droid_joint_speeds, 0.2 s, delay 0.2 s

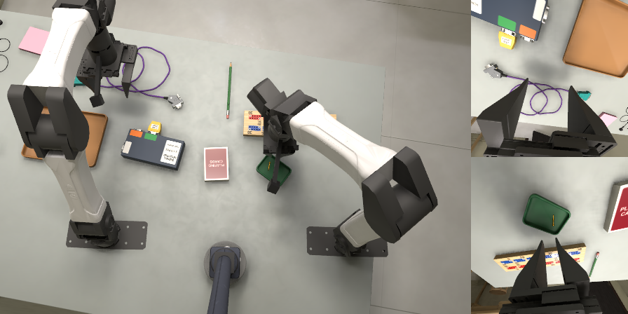R joints 39 2 116 54 96 38, 265 -118 56, 16 1 -99, -2 100 1, 22. L joints 2 29 72 83 93 -1, 400 298 107, -7 5 -100, 6 100 5, 75. Camera -12 -29 948, 29 1 -96, 3 -100 0

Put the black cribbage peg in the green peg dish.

[-0.49, 0.32, -0.27, -0.01, -0.06, -0.49, 0.70, 0.00, 0.00, 0.00, 0.00, 0.00, 0.00, 0.00]
